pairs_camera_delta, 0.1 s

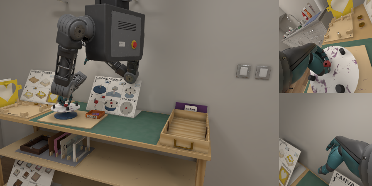R -433 -259 1631, -50 75 43, 7 -46 88, 49, tips 15 3 125, 14 90 125, 6 44 74, -10 40 66. L -533 79 1438, -5 97 23, 94 -3 33, 22, tips 16 -29 123, 24 -65 124, 6 -66 124, -10 -40 63. Base. Camera 533, 5 -97 -23

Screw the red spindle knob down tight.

R: position x=+0 y=+0 z=+0 rotation rx=-0.1 ry=-0.1 rz=+0.0 grip=-1 thumb thumb_x=+0 thumb_y=+0 thumb_z=+0 index index_x=+0 index_y=+1 index_z=+0 middle middle_x=+0 middle_y=+0 middle_z=+0 ring ring_x=+0 ring_y=+0 ring_z=+0 | L: position x=-1 y=-1 z=-1 rotation rx=-0.9 ry=+18.5 rz=+4.4 grip=-15 thumb thumb_x=+2 thumb_y=-29 thumb_z=-11 index index_x=-3 index_y=+14 index_z=-5 middle middle_x=+0 middle_y=+15 middle_z=-6 ring ring_x=+0 ring_y=+0 ring_z=-2 | base forward=+0 left=+0 turn_left=+0.0
